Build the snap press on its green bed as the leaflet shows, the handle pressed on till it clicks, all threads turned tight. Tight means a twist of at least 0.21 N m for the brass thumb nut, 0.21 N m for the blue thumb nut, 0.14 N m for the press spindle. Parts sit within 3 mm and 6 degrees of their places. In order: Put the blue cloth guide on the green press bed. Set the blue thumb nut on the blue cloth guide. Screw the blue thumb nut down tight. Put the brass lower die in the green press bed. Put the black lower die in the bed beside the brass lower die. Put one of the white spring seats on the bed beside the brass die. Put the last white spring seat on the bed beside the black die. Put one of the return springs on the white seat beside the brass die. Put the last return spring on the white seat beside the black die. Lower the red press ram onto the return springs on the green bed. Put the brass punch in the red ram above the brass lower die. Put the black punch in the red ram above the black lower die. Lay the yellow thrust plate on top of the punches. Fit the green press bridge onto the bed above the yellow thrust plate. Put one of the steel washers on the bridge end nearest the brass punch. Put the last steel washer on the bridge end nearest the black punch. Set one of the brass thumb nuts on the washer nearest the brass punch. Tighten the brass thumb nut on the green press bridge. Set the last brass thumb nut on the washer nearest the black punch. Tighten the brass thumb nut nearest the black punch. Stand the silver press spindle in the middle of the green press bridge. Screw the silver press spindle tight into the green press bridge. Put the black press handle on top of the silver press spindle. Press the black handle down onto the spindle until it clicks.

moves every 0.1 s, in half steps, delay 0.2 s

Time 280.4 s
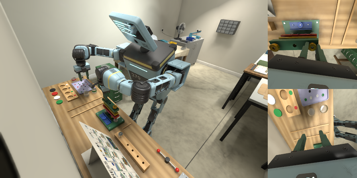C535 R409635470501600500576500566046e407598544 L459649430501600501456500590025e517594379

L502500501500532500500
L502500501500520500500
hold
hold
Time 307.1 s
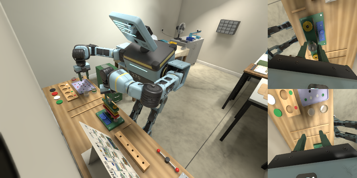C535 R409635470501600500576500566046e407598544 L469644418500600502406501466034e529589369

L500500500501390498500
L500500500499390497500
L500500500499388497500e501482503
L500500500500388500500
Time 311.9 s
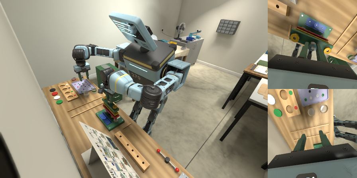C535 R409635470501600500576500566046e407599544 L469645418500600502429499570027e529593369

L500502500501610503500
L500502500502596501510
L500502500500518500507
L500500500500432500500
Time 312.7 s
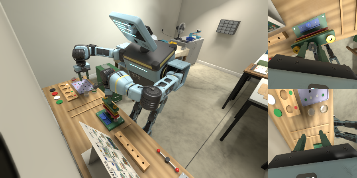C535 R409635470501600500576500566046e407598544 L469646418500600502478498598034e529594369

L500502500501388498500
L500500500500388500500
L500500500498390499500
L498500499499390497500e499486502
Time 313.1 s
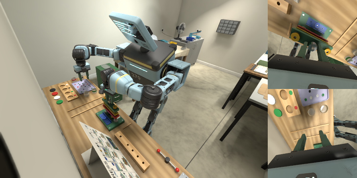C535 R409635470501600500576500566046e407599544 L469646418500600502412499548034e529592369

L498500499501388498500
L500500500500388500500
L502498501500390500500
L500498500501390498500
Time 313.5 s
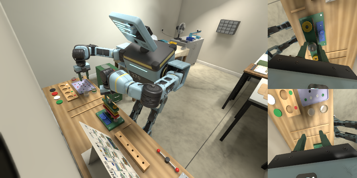C535 R409635470501600500576499566046e407599544 L469646418500600502406501466034e529590369

L500500500501388498500
L500502500499388497500
L500500500499390497500e501482503
L499500502500390500500
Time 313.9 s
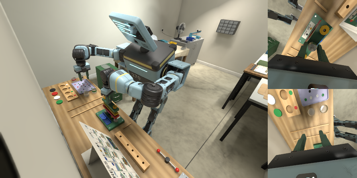C535 R409634470501600500576500566046e407599544 L469646418500600502463502407034e530589369

L499500502500390500500
L500502500499388497500
L500500500499388497500
L500498500501390498500
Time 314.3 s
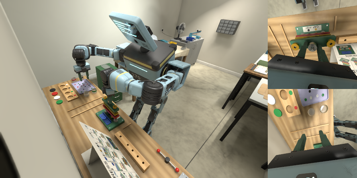C535 R409635470501600500576500566046e407599544 L469646418500600502545502411034e530586369

L500498500500390500500
L501500498500388500500e499482504
L500502500501388498500
L500500500501396498500
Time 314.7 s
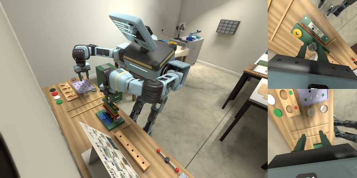C535 R409635470501600500576500566046e407599544 L469646418500600502597501475034e530584370

L500500500501436498500
hold
L500500500500496500500
hold
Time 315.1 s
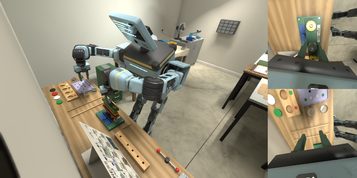C535 R409635470501600500576500566046e407599544 L469646418500600502590499543034e530581370

hold
L500500500500548500489
L500500500499596502500
L500502500499610502500
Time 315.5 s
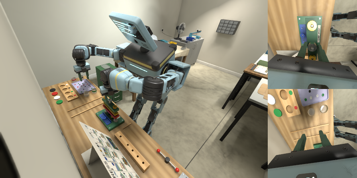C535 R409635470501600500576500566046e407599544 L469646418500600502589499545034e530581370

L500502500499610502500
L500502500499612502500e502508497
L500502500501606503495
L500502500502580501500
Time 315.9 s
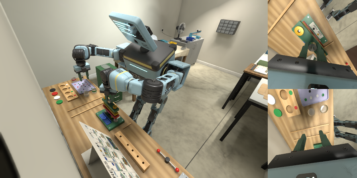C535 R409635470501600500576500566046e407599544 L469646418500600502595500470027e530584370

L500502500502552501500
L500502500501540503500
L500502500501538503500
L500502500502536501500
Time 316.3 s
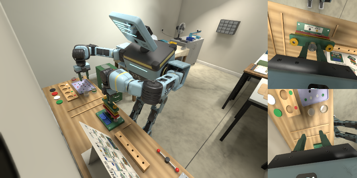C535 R409635470501600500576500566046e407599544 L469646418500600502560501420027e529586369

L500502500502540501500
L500502500502568501500
L500502500502596501500
L500502500501608503500e501506498
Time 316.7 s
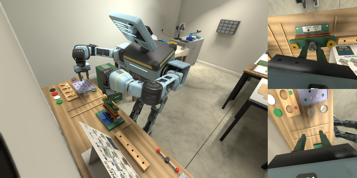C535 R409635470501600500576500566046e407599544 L469646418500600502534502406027e529587369

L500502500501610503500
L500502500502612501500
L500502500502612501500
L500502500502610501500
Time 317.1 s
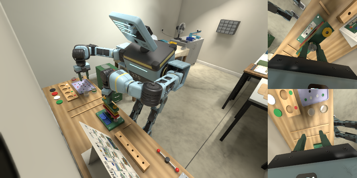C535 R409635470501600500576500566046e407598544 L469647418500600502458501409027e529589369

L500502500502610501500
L500502500502612501500
L500502500501612503500e501502498
L500502500501610503500
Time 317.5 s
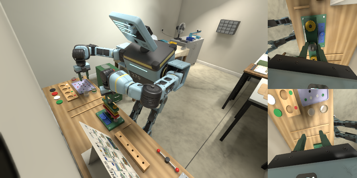C535 R409635470501600500576500566046e407598544 L469647418500600502404501472027e529591369

L500502500501612503500
L500502500501612503500
L500502500501606503500
L500502500502580501500
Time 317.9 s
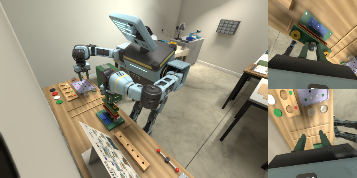C535 R409635470501600500576500566046e407599544 L469647418500600502416499554027e529593369

L500502500502552501500
L500502500502540501500
L500502500502536501500
L500502500502536501500
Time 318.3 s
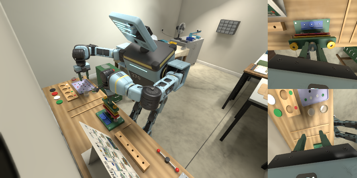C535 R409634470501600500576500566046e407599544 L469647418500600502462498593027e529594369

L500502500502542501500
L500502500501568503500e503498499
L500502500501580503510
L500500500502514501507
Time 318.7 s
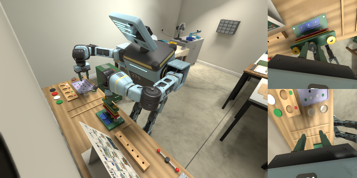C535 R409635470501600500576500566046e407599544 L469647418501600502491498600027e529595369

L500500500501432498500
L500498500500394500500
L500500500500388500500
L500500500501388498500e500490500
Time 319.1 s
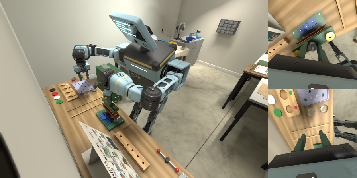C535 R409635470501600500576499566046e407598544 L469648418500600502499498600034e529594369

L500500500501388498500
L500500500499388497500
L500500500499388497500
L500500500500390500500
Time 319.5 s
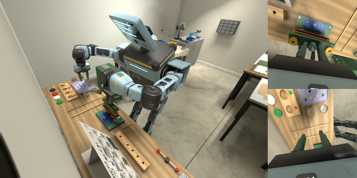C535 R409635470501600500576499566046e407599544 L469648418500600502424498565034e529593369

L500500500500390500500
L500500500501388498500
L500500500501388498500e499486502
L500500500499388497500
